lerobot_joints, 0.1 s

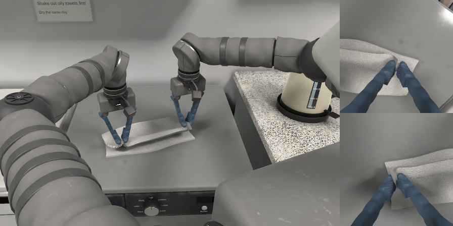R joints 89 16 -98 61 -118 98 -163, 659 -96 912, 2 0 -100, 3 100 0, 3. L joints 89 19 -99 62 -116 97 -167, 661 122 909, 2 -1 -100, 3 100 -1, 3. Camera -50 261 1497, 76 -32 -57, -39 -92 0
{"right_j1.pos": 88.8, "right_j2.pos": 15.6, "right_j3.pos": -97.7, "right_j4.pos": 61.1, "right_j5.pos": -117.6, "right_j6.pos": 97.9, "right_j7.pos": -162.9, "right_grip.pos": 3, "left_j1.pos": 89.2, "left_j2.pos": 18.5, "left_j3.pos": -99.0, "left_j4.pos": 62.4, "left_j5.pos": -116.1, "left_j6.pos": 96.5, "left_j7.pos": -167.0, "left_grip.pos": 3}

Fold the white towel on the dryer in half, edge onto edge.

{"right_j1.pos": 88.3, "right_j2.pos": 15.7, "right_j3.pos": -96.8, "right_j4.pos": 60.7, "right_j5.pos": -118.4, "right_j6.pos": 99.5, "right_j7.pos": -164.1, "right_grip.pos": 0, "left_j1.pos": 89.4, "left_j2.pos": 18.5, "left_j3.pos": -99.4, "left_j4.pos": 62.2, "left_j5.pos": -115.8, "left_j6.pos": 97.5, "left_j7.pos": -167.7, "left_grip.pos": 0}
